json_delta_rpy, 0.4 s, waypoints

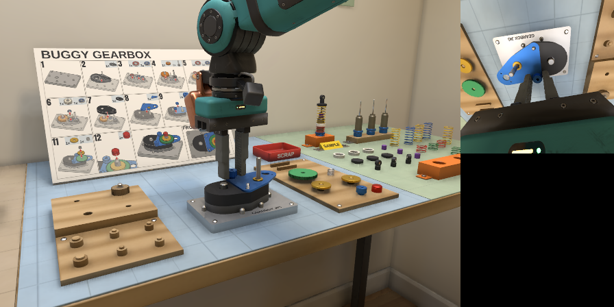R 507 -19 864, 0 0 -100, 26 96 0, 23. Camera 132 411 1044, 64 -73 -26, -75 -66 0

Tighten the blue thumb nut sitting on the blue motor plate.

{"arm": {"position": {"x": -0.4, "y": 0.3, "z": -0.1}, "rotation": {"roll": 0.0, "pitch": 0.1, "yaw": 60.0}}}
